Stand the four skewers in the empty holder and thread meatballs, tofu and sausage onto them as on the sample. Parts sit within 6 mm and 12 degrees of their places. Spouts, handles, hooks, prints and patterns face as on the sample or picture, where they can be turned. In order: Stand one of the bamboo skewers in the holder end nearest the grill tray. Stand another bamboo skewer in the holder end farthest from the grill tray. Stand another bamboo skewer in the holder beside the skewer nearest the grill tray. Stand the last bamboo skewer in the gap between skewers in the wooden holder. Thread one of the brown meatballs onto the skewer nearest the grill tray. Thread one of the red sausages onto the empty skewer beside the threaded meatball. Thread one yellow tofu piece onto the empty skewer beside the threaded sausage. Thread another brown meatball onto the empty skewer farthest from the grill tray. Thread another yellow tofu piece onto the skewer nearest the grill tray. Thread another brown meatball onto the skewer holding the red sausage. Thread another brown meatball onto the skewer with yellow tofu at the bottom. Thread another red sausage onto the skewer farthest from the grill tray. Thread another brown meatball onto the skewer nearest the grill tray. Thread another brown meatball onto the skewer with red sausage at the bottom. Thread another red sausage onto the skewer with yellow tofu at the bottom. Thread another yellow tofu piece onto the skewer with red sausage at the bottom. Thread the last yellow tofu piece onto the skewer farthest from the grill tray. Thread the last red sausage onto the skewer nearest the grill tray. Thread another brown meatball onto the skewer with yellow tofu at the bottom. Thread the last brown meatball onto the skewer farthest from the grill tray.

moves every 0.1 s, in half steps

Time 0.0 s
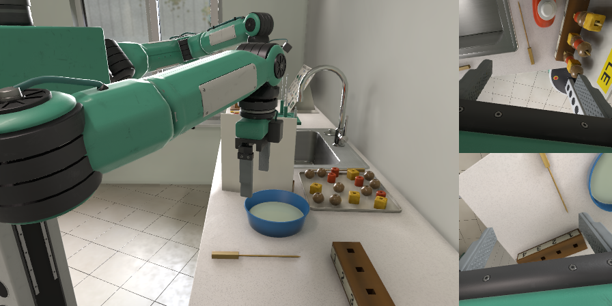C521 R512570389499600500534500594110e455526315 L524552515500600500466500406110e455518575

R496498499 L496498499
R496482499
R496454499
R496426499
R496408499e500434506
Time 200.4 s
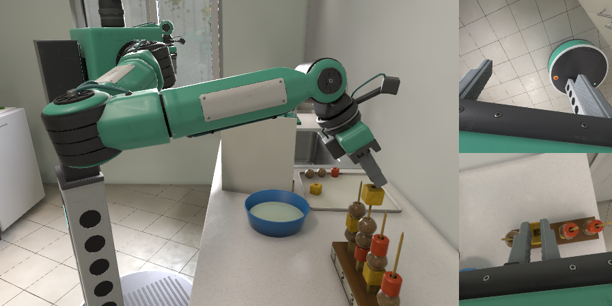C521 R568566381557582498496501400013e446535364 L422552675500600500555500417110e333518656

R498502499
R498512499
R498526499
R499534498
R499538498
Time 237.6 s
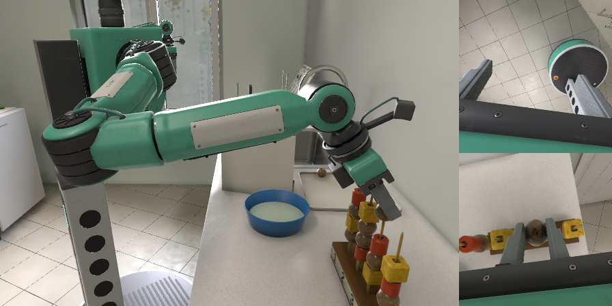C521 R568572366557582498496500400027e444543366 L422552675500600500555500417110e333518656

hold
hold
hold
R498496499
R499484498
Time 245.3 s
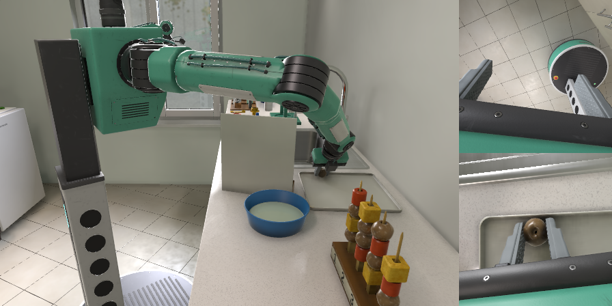C521 R581623512497582557600501505028e537527416 L422552675500600500555500417110e332518656

R499462498
R497426495
R494400476500504500500
R490398450500512500500e457462435
R486412420502522501500e437484411
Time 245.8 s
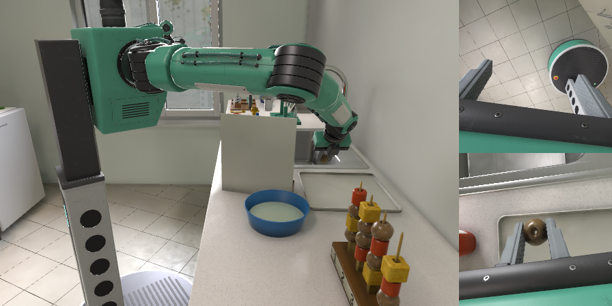C521 R581604507499582557600500501028e531520406 L422553676500600500555500417110e332518656

R481434398502528501500e415506397
R481442383500532500500
R483442384500532500500
R483444384499534502500
R481446385499534502500
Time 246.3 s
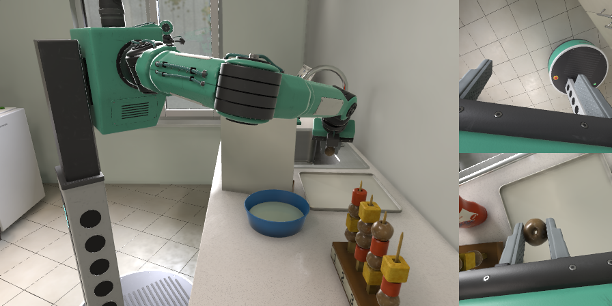C521 R576588478515582555596501472028e504525380 L422552675500600500555500417110e333518656

R481446383500536500500
R480450381500536500500
R479452377500538500500e396540462
R478456378500538500500e402540472
R479460377500540500500e403530476
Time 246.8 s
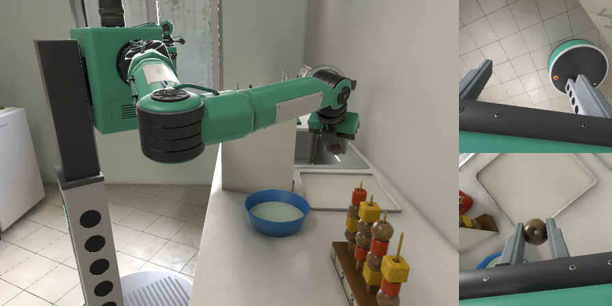C521 R571575446533582547581501441028e475536368 L422552675500600500555500417110e333518656

R479462377500542500500e413522485
R477462374499544502500e416518488
R477464374498544499500e425518495
R478470372498542499500
R478472372500540500500
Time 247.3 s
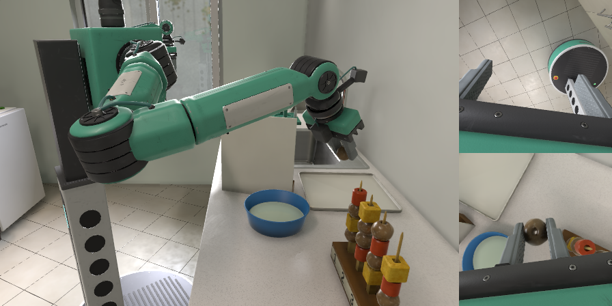C521 R565566416548582532555500417028e452542365 L422552675500600500555500417110e333518656

R479480368500540500500e444506502
R481488369500538500500e454506502
R483496367500536500500e462502502
R483504367500534500500e464502503
R483508367498534499500e472500503
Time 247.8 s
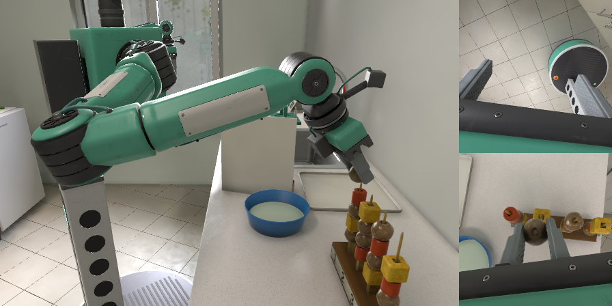C521 R560563378556582512520501402028e439543366 L422552675500600500555500417110e333518656

R485512370498532499500e479502503
R487510385500528500500e489502501
R491508409500522500500e496500501
R494504451498512499500
R498500485
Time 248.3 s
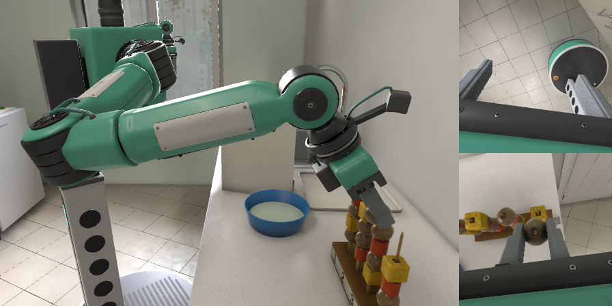C521 R557566351557582499498501400028e436543367 L422552675500600500555500417110e333518656

hold
hold
hold
hold
R517500498
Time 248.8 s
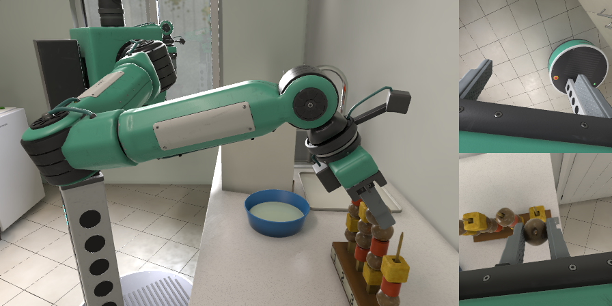C521 R557566351557582499498500400028e436543367 L422552675500600500555500417110e333518656

R536500497500502500500
R546500498
R544502499e542496497
R525508500e527504499
R506516500
